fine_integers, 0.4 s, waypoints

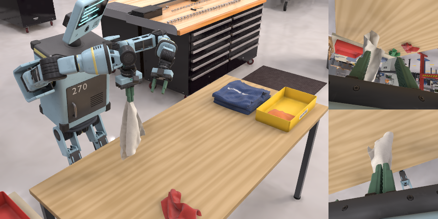R 496 -48 412, -1 -1 -100, -14 -99 1, 2. L 384 243 300, 28 -68 -68, 92 38 0, 50. Base. Camera 1522 -909 1138, -59 62 -51, 73 68 -2
49641,-4784,41188,31232,-2237,-165,202,38382,24310,29964,13301,19905,-5878,4976,0,0,0

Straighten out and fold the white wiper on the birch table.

50753,-7104,41702,31061,-3886,-195,0,38377,24260,29928,13308,19909,-5870,4934,0,15,0
